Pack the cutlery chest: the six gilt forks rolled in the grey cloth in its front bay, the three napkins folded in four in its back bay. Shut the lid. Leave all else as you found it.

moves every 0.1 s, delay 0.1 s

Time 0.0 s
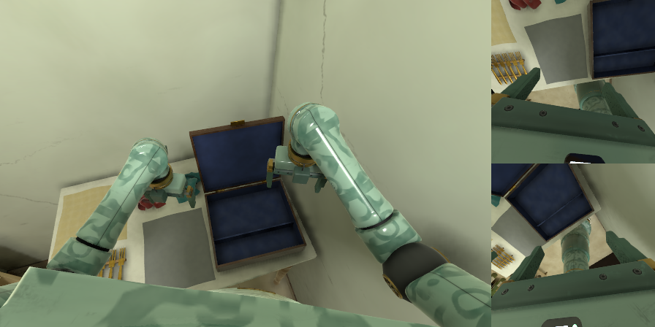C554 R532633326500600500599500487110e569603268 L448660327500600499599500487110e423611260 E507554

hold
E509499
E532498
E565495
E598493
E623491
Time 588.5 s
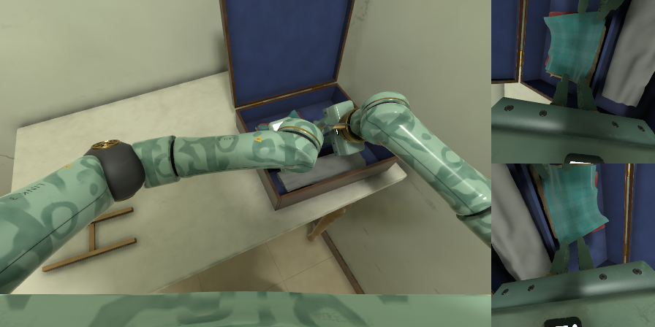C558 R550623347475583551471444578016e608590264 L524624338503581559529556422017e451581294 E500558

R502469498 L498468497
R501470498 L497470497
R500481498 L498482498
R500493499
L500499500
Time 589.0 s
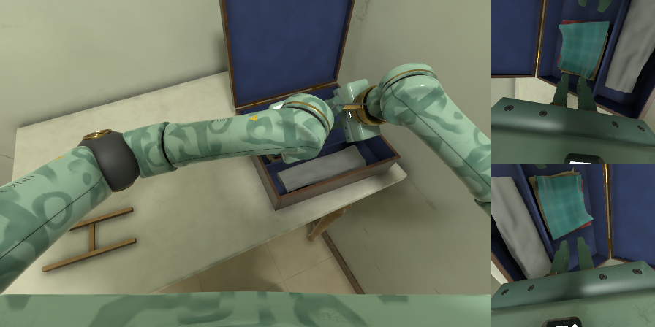C558 R550609346475583551471444577016e611585267 L522610336503581559529556422017e450577297 E500558

hold
R500499500
R500494500e503490502 L500495499e502500496
R500487499e507476503 L500487499e504497491
R500479499e508467502 L501479499e505492487
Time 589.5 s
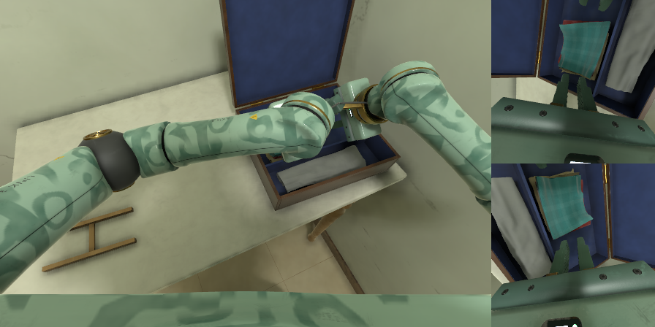C558 R550608346475583550471444578016e612584268 L522610336503581559529556422017e450578296 E500558

R500474499e506464502 L500473499e506489486
R500473499e504465502 L500473499e506488487
R500477499e503470501 L500477500e505488488
R500480500e502473500 L500480500e504487489
R500480500e501474500 L500480499e504487489
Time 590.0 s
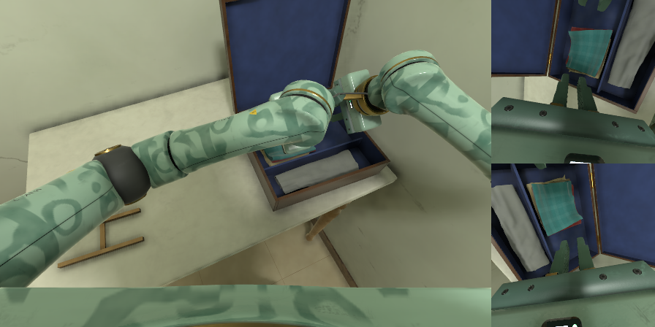C558 R551606349475583551471444578016e615577272 L523607339503581559529556422017e453583293 E500558

R499480499e501474500 L499480500e504487489
R499481499e501474500 L499481500e506489487
R500483500e501475499 L500483500e507490485
R500488500e500477499 L501487499e507492484
Re501486500 L500495499e507500486
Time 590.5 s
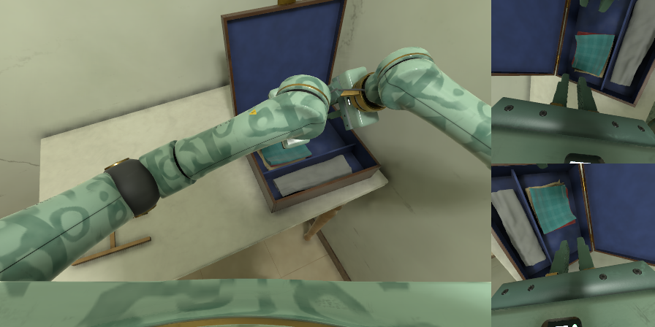C558 R550607352475583550471444578016e616574275 L523608342503581559529556422017e456588289 E500558

Le505504492
hold
hold
hold
R498491505499505503534 L494498497
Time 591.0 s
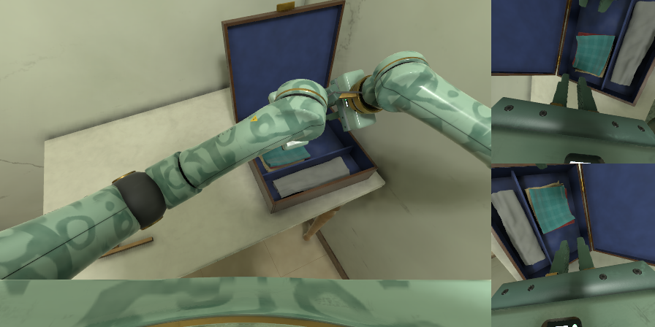C558 R550609353475583550471444578016e616573275 L523610343503581559529556422017e458591286 E500558

R496483511499510506500 L488499495
R494480514499512508500 L484500495
R493480515499512509500 L484500495
R494482515499512508500 L484500494
R494482515499512508500 L483500494
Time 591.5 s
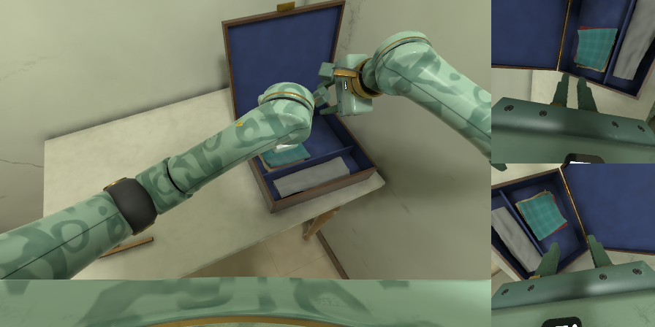C558 R548602359474581553491443582050e613572279 L517610341503581559529556422017e453594284 E500558

R494482515499512508500 L482499494
R493483515500512508500 L481500495
R493484515500512509500 L481500494
R494484516499512509500 L481500494
R494484516499512508500 L480499494
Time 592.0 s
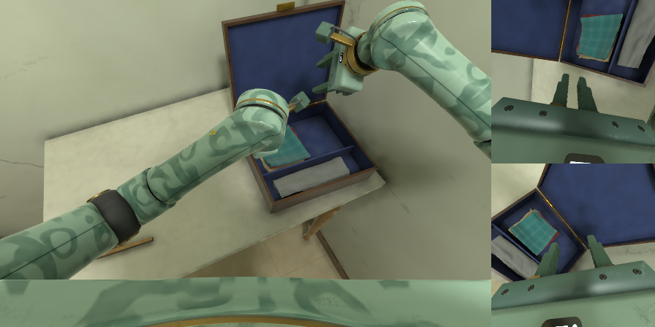C558 R545593367474578558518445582050e608571285 L507610338503581559529556422017e446598281 E500558

R494484516499512508500 L479500494
R493486516499512508500 L479500494
R493486517499512508528 L479501494499499500524e482503495
R494487516499512509500 L478501494498498501500
R494487517499511510500 L476501494497496501500
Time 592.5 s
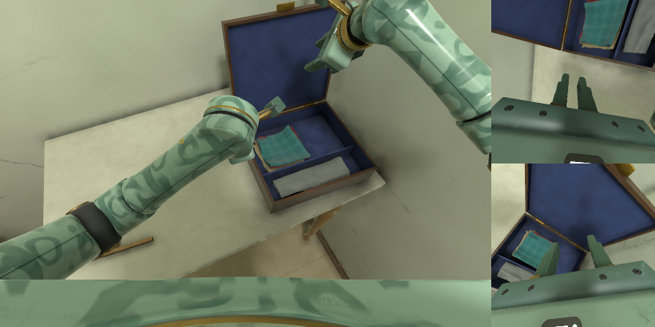C558 R542585376476575561544452576059e600569292 L496610335503581559529556422019e437600277 E500558

R493487517499511511500 L475501494496494501500
R493487517500511511500 L474501494496494501500
R493488518499511511500 L473502494496494501500
R493488518499511511500 L473503494496494501500
R493488518499511511500 L472503495496495502500
